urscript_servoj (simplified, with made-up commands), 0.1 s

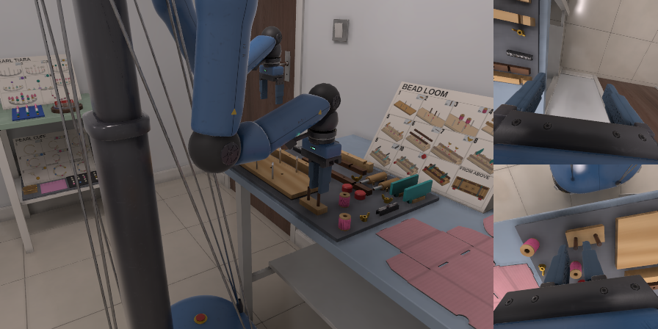R joints -11 -18 121 0 -103 11, 319 -172 87, 0 0 -100, 0 100 0, 24. L joints 18 21 94 0 -115 -18, 528 359 186, 0 0 -100, 0 100 0, 94. Torso joints 747. Base. Camera -270 -829 515, 46 80 -39, 86 -51 -2
right: servoj([-0.1847, -0.3098, 2.1091, -0.0039, -1.7974, 0.1833])
right: rq_move(189)
left: servoj([0.3106, 0.3737, 1.6381, -0.0001, -2.0087, -0.3106])
left: rq_move(0)
set_torso([0.747])
set_base([0.000, 0.000, 0.0000])

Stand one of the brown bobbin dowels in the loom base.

right: servoj([-0.1847, -0.3121, 2.0690, -0.0039, -1.7551, 0.1834])
left: servoj([0.3104, 0.3744, 1.6365, -0.0001, -2.0081, -0.3104])
set_base([0.000, 0.000, -0.0002])
